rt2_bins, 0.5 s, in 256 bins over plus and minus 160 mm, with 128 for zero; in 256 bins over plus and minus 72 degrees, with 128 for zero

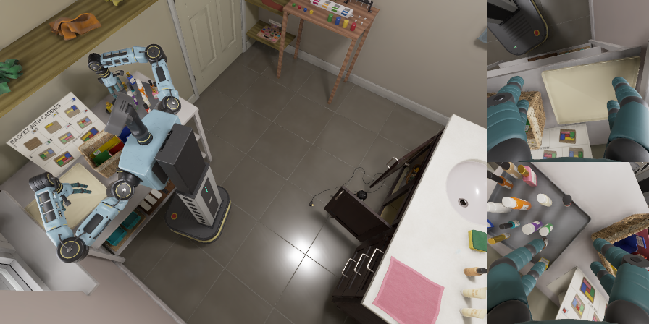R 476 -322 1033, -8 -5 -100, -60 80 1, 64, tips 19 -39 131, 19 41 132, -19 41 132, -19 -41 132. L 346 315 1022, 4 -3 -100, 50 87 0, 112, tips 19 66 131, 19 -66 131, -19 -66 131, -19 66 131. Base. Camera -588 424 2210, 17 -41 -90, -94 -33 -3

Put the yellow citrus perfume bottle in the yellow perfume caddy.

0 176 130 125 126 130 199 171 128 135 127 128 120 127 128 120 127 128 136 127 128 128 128 128 128 128 0 128 128 128 128 128 128 128 128 128 128 128 128 128 128 128
